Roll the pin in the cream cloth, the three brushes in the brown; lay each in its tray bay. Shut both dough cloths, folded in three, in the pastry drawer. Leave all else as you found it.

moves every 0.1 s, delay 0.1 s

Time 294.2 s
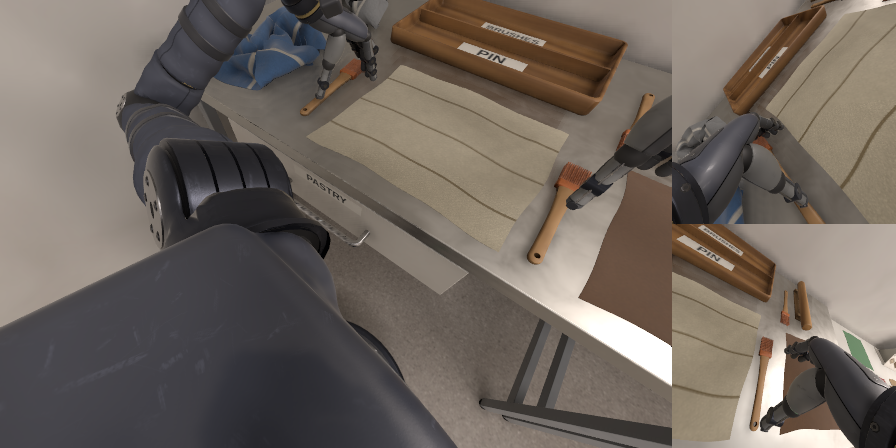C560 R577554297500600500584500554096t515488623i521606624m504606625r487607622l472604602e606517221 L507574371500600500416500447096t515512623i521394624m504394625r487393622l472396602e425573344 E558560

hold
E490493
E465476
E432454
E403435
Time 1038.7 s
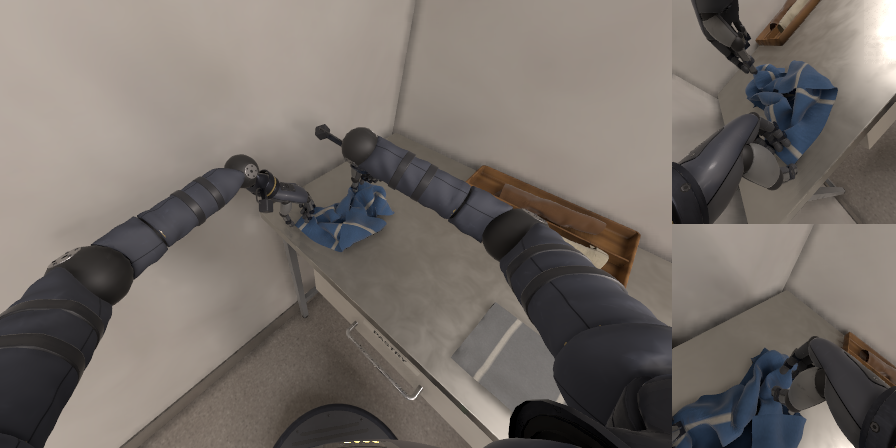C549 R518617390486599509554500584011t515529624i515565625m506544574r490540566l479539560e576585318 L476637374500600500410500456027t515474624i521432626m504432625r487431622l472429610e414583297 E492549

L501506500500502500500
L500504500
L500502500
L500501500
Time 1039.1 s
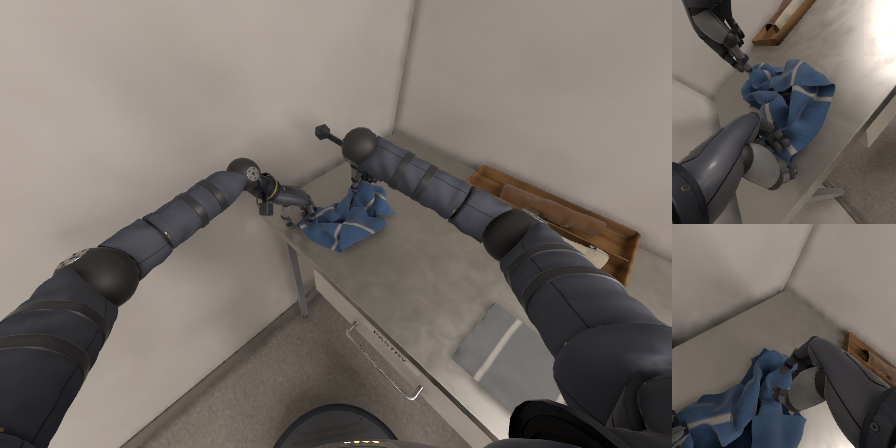C549 R518617390486599509554500584011t515529624i515565625m506544574r490540566l479539560e576585318 L476639374500600500409500458027t515474624i521432626m504432625r487431622l472429610e416585297 E492549

hold
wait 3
L500502500
L500504500
L500504500
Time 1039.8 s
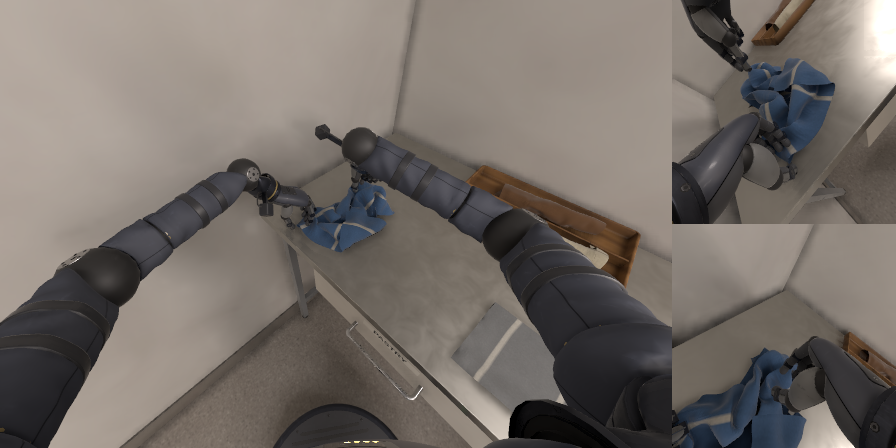C549 R518617390486599509554500584011t515529624i515565625m506544574r490540566l479539560e576585318 L476640374500600500409500458027t515474624i521432626m504432625r487431622l472429610e416585297 E492549

L500505500
hold
L499505499
Li499498500m500498501
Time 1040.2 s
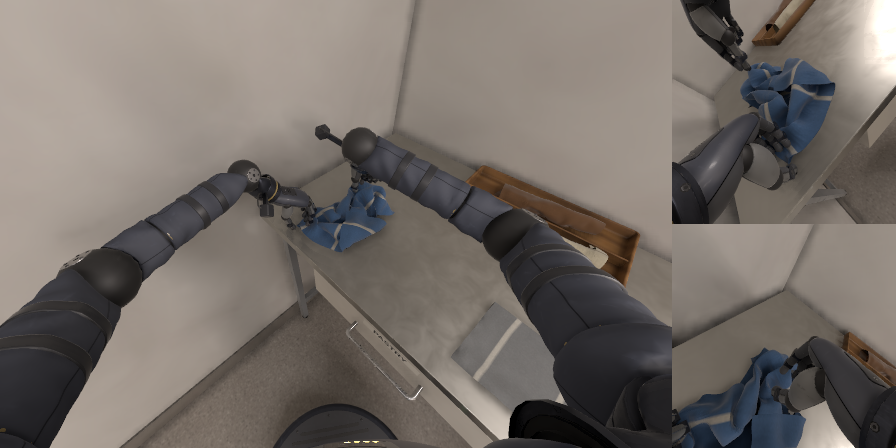C549 R518617390486599510554500584011t515529624i515565625m506544574r490540566l479539560e576585318 L476640375501600500409501458026t515474624i521433625m504433625r487431622l472429610e417585298 E492549

hold
Li499497501
L499505500
L499506500i500497501
Lm500498501
Li501497501
L499505500
hold
Lm500498501
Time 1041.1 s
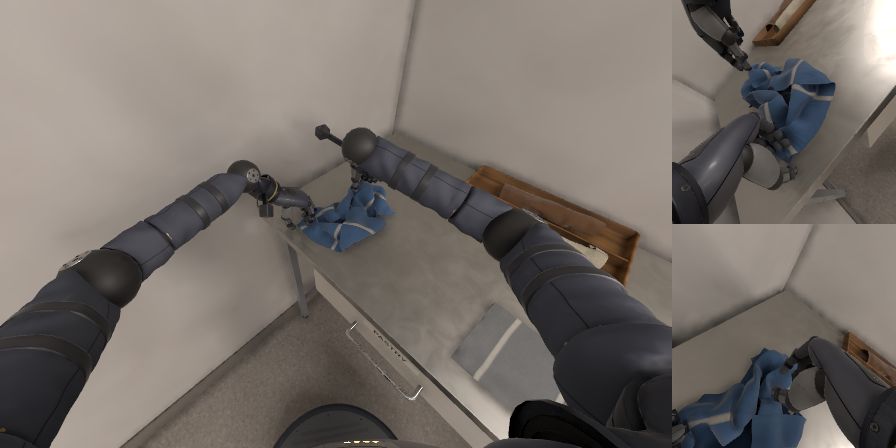C549 R518617390486599510554500584011t515529624i515565625m506544574r490540566l479539560e576585318 L476640375501600500409501458027t515475624i521432625m504432625r487431622l472429610e416585298 E492549

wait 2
Lt500495500i500504500m500504500r500506500l500505500
L501505500i500505500m500505500
L502505500i500505500m500505500r500506500l500505500
L501505500t500496500i500505500m500505500r500506500l500506500
L500505500t500496500i500505500m500505500r500506500l500506500
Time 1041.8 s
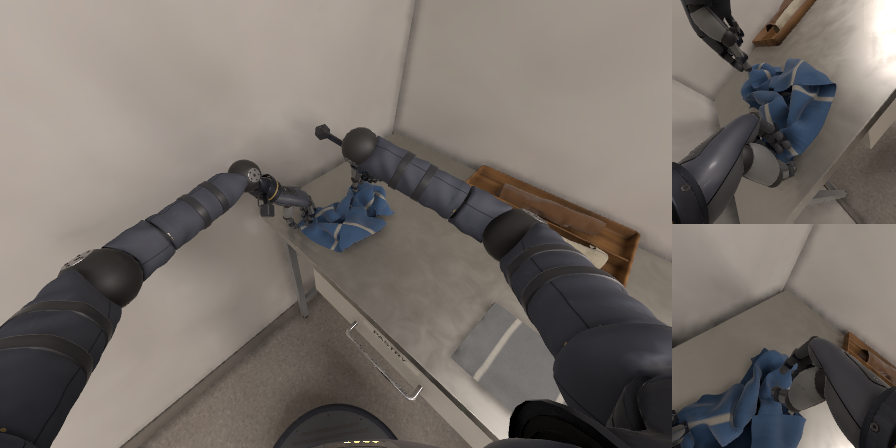C549 R518617390486599510554500584011t515529624i515565625m506544574r490540566l479539560e576585318 L477640375501600500409501458018t515470624i521437625m504437625r487437622l472434610e417585298 E492549

L500505500i500505500m500505500r500506500l500506500
L500506500t500496500i500505500m500505500r500506499l500507499
L500506500t499496500i500504500m500505500r500506499l500506499
L500505500t499495500i500504500m500504500r500506500l500506500
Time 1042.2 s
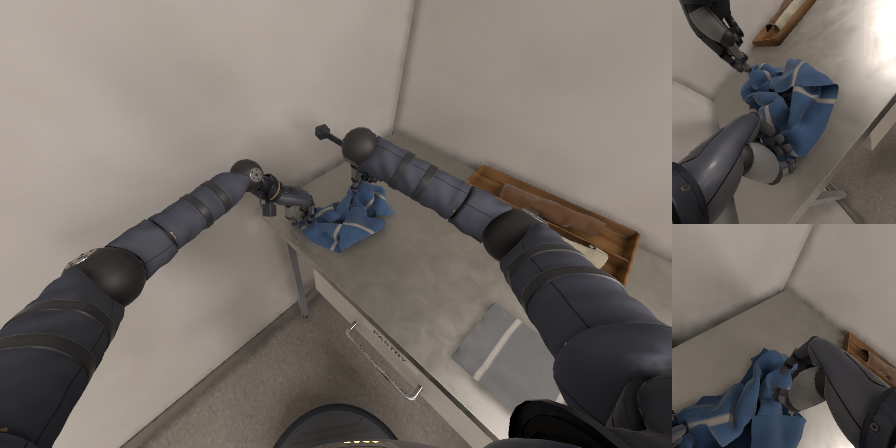C549 R518617390486599510554500584011t515529624i515565625m506544574r490540566l479539560e576585318 L478640375501600500409501458008t516466624i521443625m504443625r487445622l472442610e418585298 E492549

L500506500t500495500i500504500m500504500r500505500l500505500
Lt500494499i500504500m500504500r500505500l501505500
Lt500497499i500505500m500505500l501504500
L499506500i500501500m500505500
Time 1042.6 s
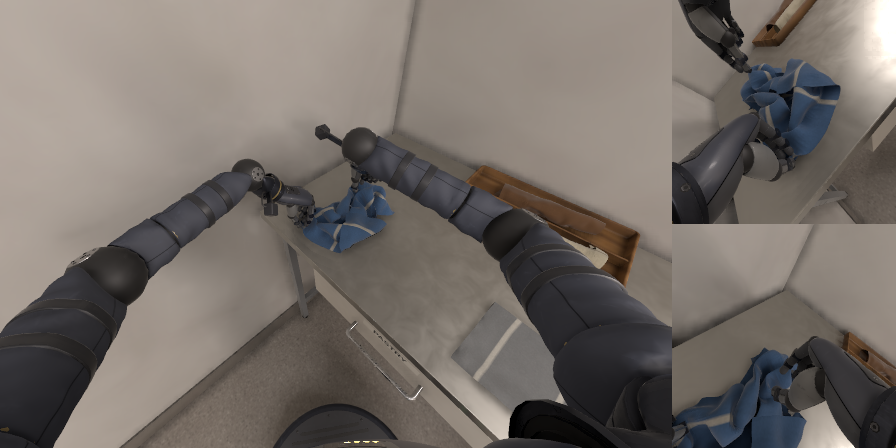C549 R518617390486599510554500584011t515529624i515565625m506544574r490540566l479539560e576585318 L478640376501600500409501458002t515465625i521447626m504448625r487451622l472449609e419585299 E492549

L499505500t500496499i500501500m500503500
Lt501484495i499506497m500502498
L498506499t503473490i499512495m500504497
L498505499t504465485i499516493m500506496
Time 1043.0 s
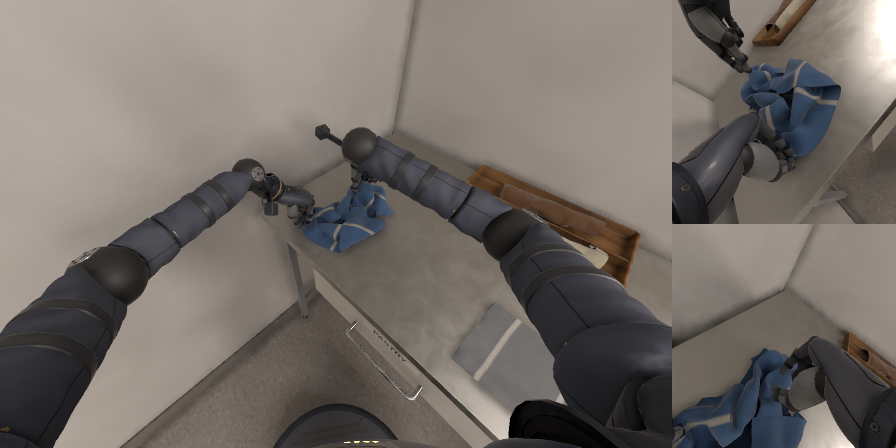C549 R518617390486599510554500584011t515529624i515565625m506544574r490540566l479539560e576585318 L479640376500600500409500458000t515464625i521449625m504451625r487453622l473451609e419585299 E492549

Li499516493
hold
hold
Li503518492
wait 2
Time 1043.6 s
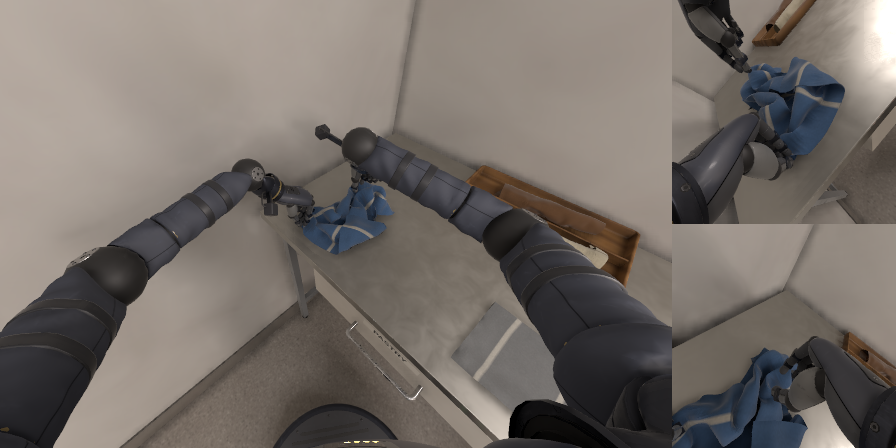C549 R518617390486599510554500584011t515529624i515565625m506544574r490540566l479539560e576585318 L478640375500600500409501458000t513462625i517448626m503452623r487453622l473451609e419585299 E492549

hold
hold
hold
Li500518492m501506498
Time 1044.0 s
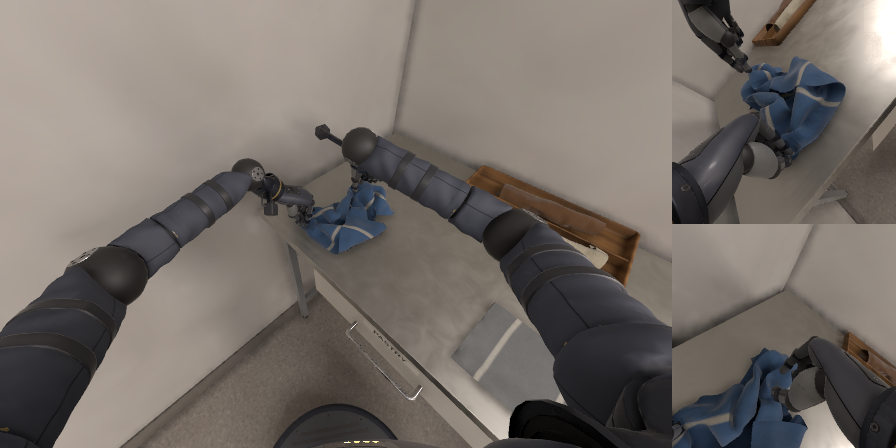C549 R518617390486599510554500584011t515529624i515565625m506544574r490540566l479539560e576585318 L478640376500600500409500458000t512458624i520449626m503453623r487453622l473451609e419585299 E492549

hold
hold
Lt506472486i499518492
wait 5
R500500499499497500500t500497500i500503500 L499505499500500500500
R501499498499493500500 L499504499501500499500
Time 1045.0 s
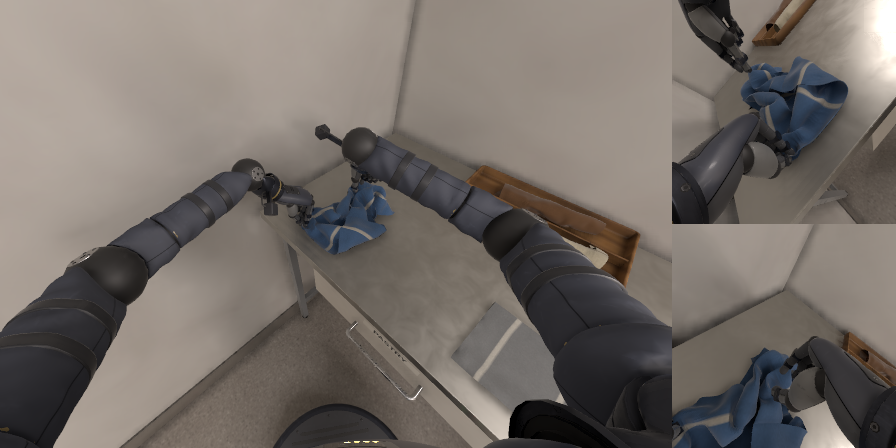C549 R518617390486599510554500584011t515529624i515565625m506544574r490540566l479539560e576585318 L478640376500600500409500458000t513457623i521450625m503453623r487453622l473451609e419585299 E492549

R501498497498489499500i500503500 L499504498501500497500
R501498497498486499500 L498503498501499496500
R501498497498485499500 L498502499501498496500
R501499496497485499500 L498501499501499497500
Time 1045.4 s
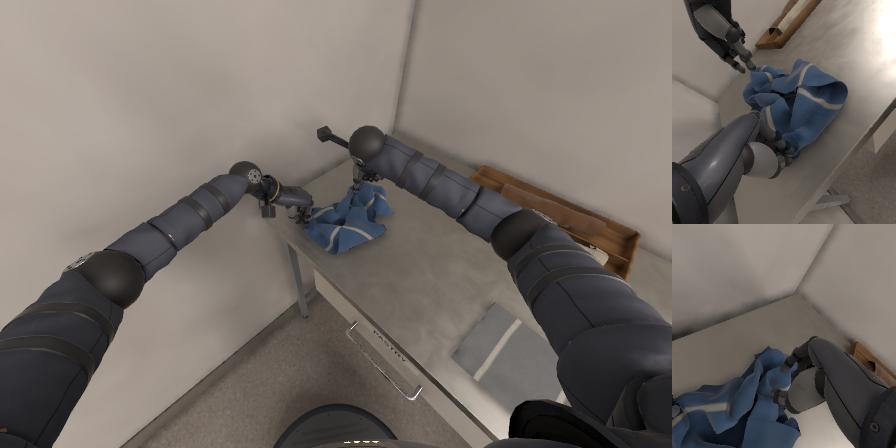C549 R518617388486599505541501591015t515526624i515568625m506544574r490540566l479539560e580584317 L478640375504600502410505458000t513457623i521450626m503453623r487453622l473451609e417586297 E492549

R501499496497485499500 L498500499502499497500
R500499496497485499500 L498500499502499496500
R500499496497485499500 L498499499502499496500
R500499496497484499500e509494499 L498499499502499496500
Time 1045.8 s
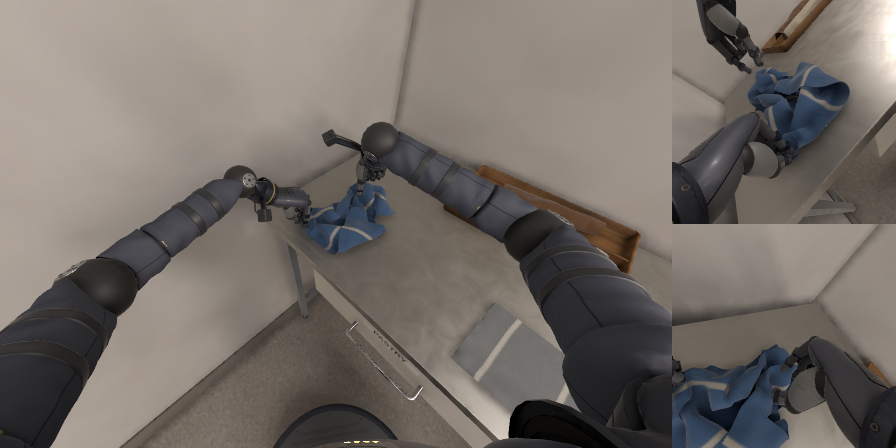C549 R519616386487599497519505598015t515526624i515568625m506544574r490540566l479539560e585583316 L478640375509599505411511456000t513456623i522450626m503453624r487453622l473451609e414588295 E492549

R499499496498484499500e508494499 L498498499502498496500
R500500496498485499500e506496499 L498498499502498496500m502506497
R499499496497485499500 L499498499501499496500
R499499497497485499500 L499498500501499496500
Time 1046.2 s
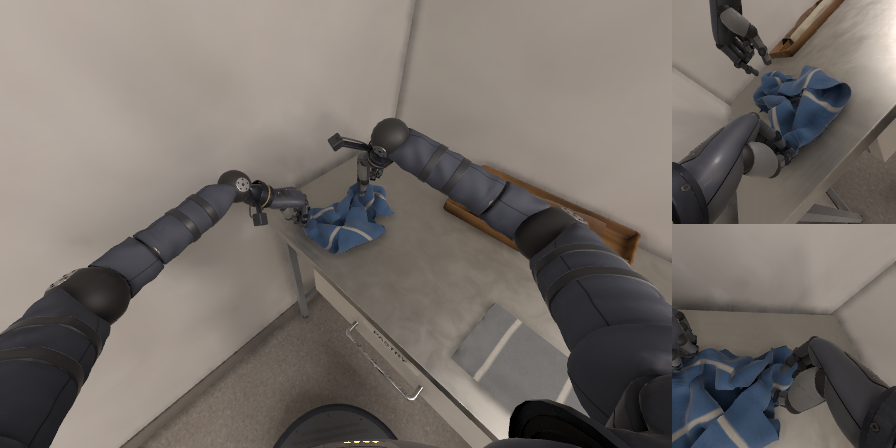C549 R519616384491599491495509600015t515526624i515568625m506544574r490540566l479539560e588581315 L477639375515599509413517455000t513455623i522450626m503452624r487453622l473451609e411590292 E492549

R498500497497485499500 L498498500502499496500
R498500497497485499500 L498498499502499496500t505474487m500507496
R497500497498485499500 L498498499503499495500
R497500496498485498500 L499498499503498495500
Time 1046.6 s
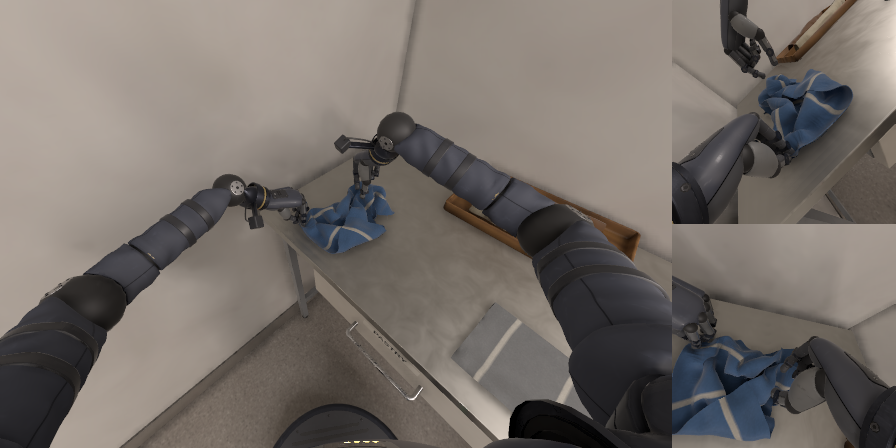C549 R518616382495599485472513595015t515526624i515568625m506544574r490540566l479539560e588580315 L477638375521597511414523454000t513455623i522450626m504452625r487453622l473451609e410592290 E492549

R497501496498485497500 L498498498503498495500
R496501497499485497500 L498498499504498494500
R496501497499485496500 L498499499504498494500
R496502497499485496500 L498499498503498494500
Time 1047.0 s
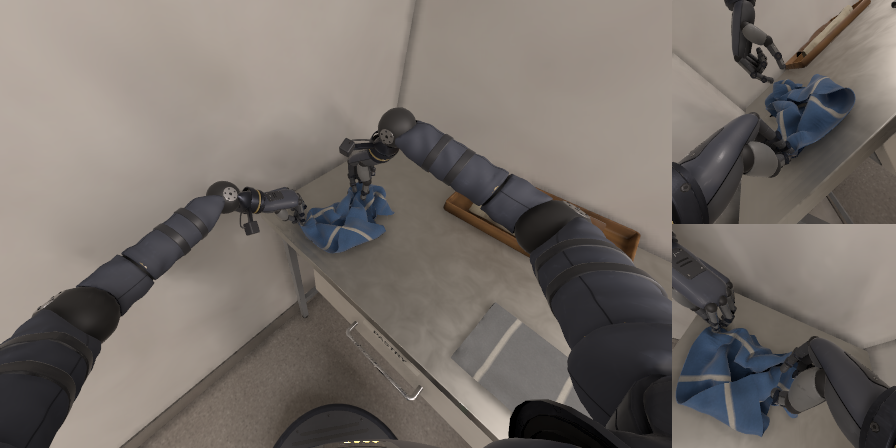C549 R517616381503598482452517586015t515526624i515568625m506544574r490540566l479539560e587579317 L476637374528594517418533453000t513455623i522449626m503452624r487453622l473451609e407596286 E492549

R496503497498485497500 L497498498503498494500
R496503496498485497500 L497498499504497494500
R496502496499485496500 L498498499504497494500
R496503496499486496500 L498498498504498494500
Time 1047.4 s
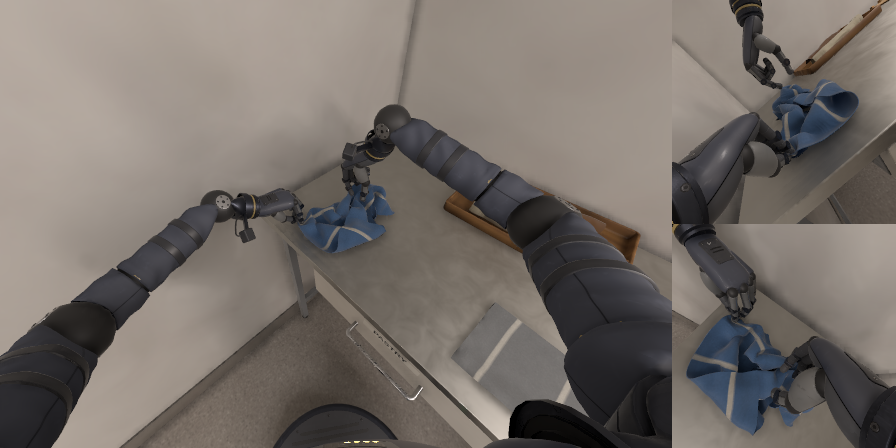C549 R516617379512597481434522572015t515526624i515568625m506544574r490540566l479539560e584578318 L475637374536590523423543452000t513454623i522449626m503452624r487453622l473451609e406599282 E492549

R496504496499486497500 L498498498504498494500
R495504495498485497500 L498498498504498494500
R495504495498485497500 L497498499504498494500
R495504496499485496500 L497499499503498494500
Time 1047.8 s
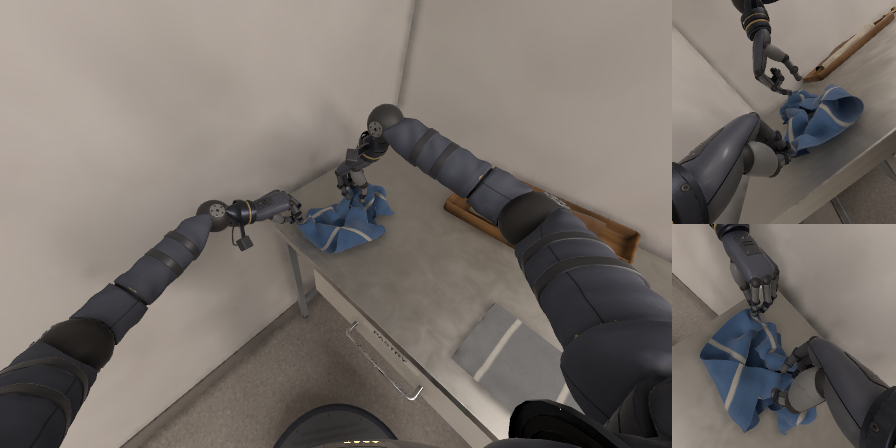C549 R514619378522596483421527555015t515526624i515568625m506544574r490540566l479539560e580577320 L475635374543585530429552453000t513454623i522449626m503452624r487453622l473451609e405604277 E492549

R495504496499485496500 L498498498503498494500
R496504496499486497500e492495504 L498498498504498494500
R497504496499488498500 L497499499503498495500
R498503497499492498500 L498499499502498497500
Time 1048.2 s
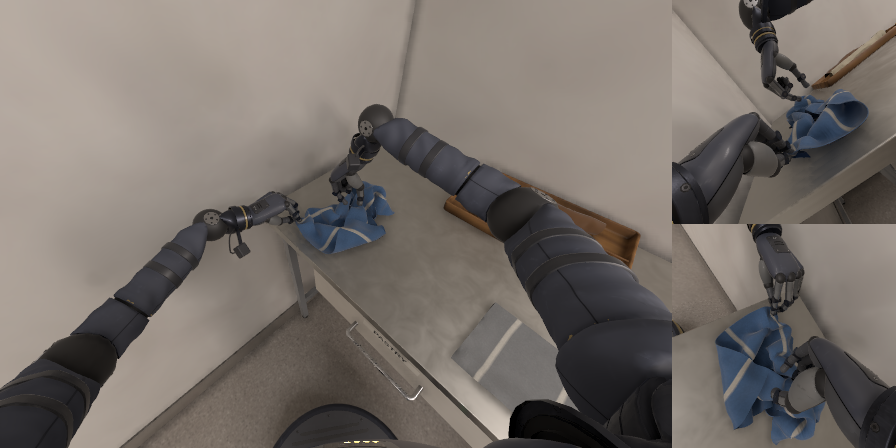C549 R512621376530595488412533535015t515526624i515568625m506544574r490540566l479539560e576576321 L474634373549579536436561454000t513454623i522449626m503452624r487453622l473451609e406608273 E492549

R499502498499496499500
hold
hold
hold
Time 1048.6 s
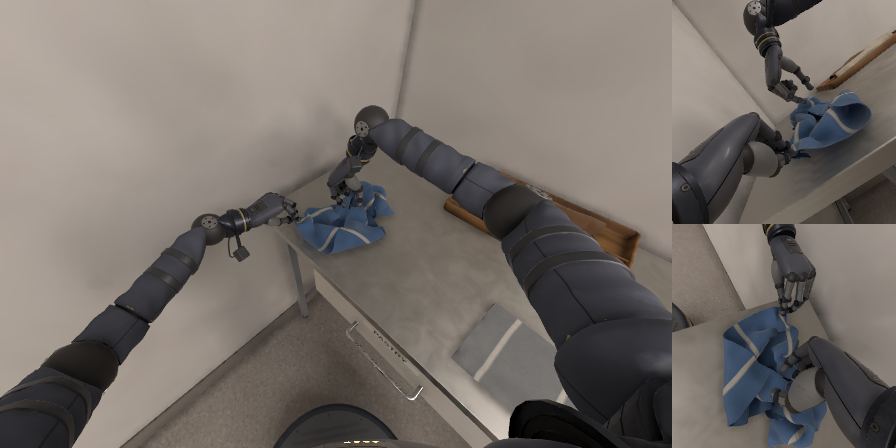C549 R512622375533594489410534528015t515526624i515568625m506544574r490540566l479539560e575575322 L473634373551577538438564454000t513454623i522449626m503452624r487453622l473451609e406610272 E492549

hold
R498502498
R497505497
R496509495501501501500
R495511493
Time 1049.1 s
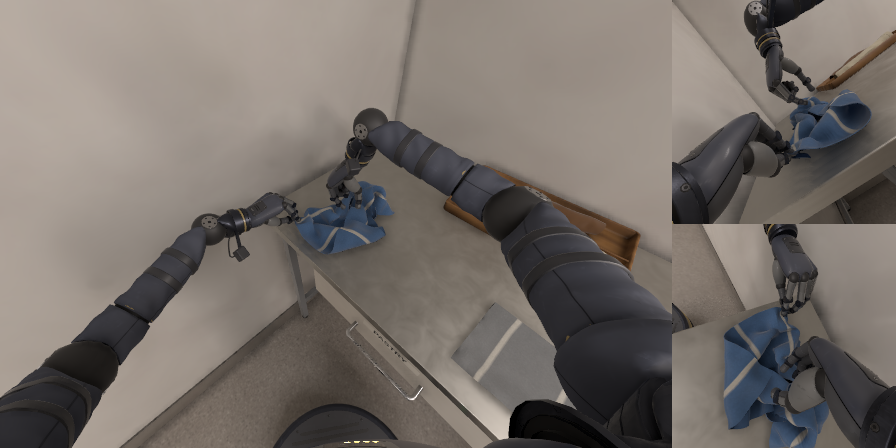C549 R511623375532594489410534528015t515526624i515568625m506544574r490540566l479539560e574576321 L473634373551577538438563454000t513454623i522449626m503452624r487453622l473451609e406610272 E492549

R496512494501501502500
R498512495501502502500
R500513497
R500512499
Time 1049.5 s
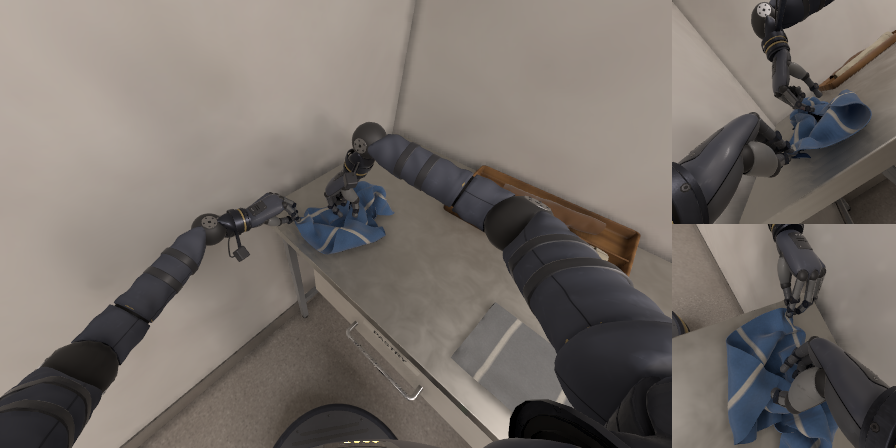C549 R509629372530595490410532531015t515526624i515568625m506544574r490540566l479539560e576580320 L473634373551577538438563454000t513454623i522449626m503452624r487453622l473451609e406610272 E492549

R500513499
R501513499
R501511499
R501508499
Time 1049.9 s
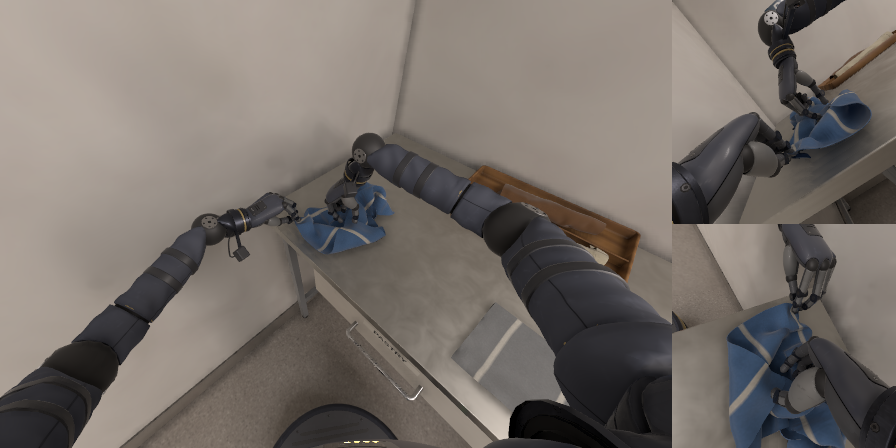C549 R510634372530595490410532531015t515526624i515568625m506544574r490540566l479539560e576582319 L473634373551577538438563454000t513454623i522449626m503452624r487453622l473451609e406610272 E492549

hold
R500501500
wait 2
Rt500505500i500496500
R501501499
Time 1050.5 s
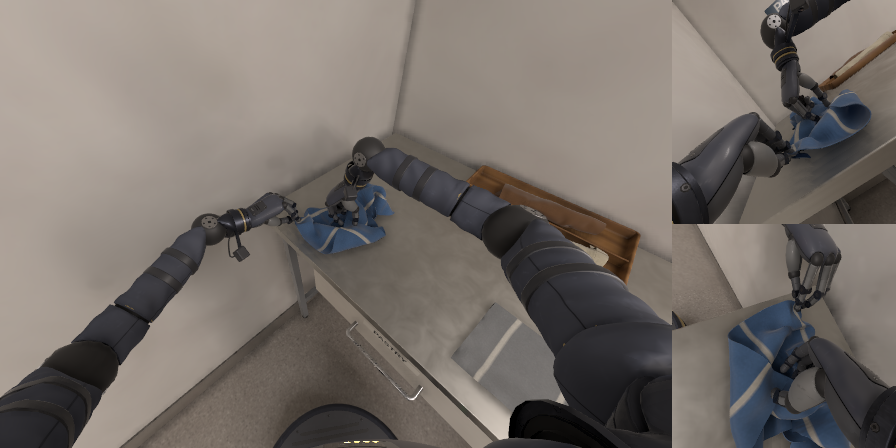C549 R510636372530595490410532531015t515526624i515568625m506544574r490540566l479539560e576583318 L473634373551577538438563454000t513454623i522449626m503452624r487453622l473451609e406610272 E492549

R502501499t500505500i500495500
Rt500504500i500495500
R501499500t500504500i500495500
R501500499t500504500i501495500
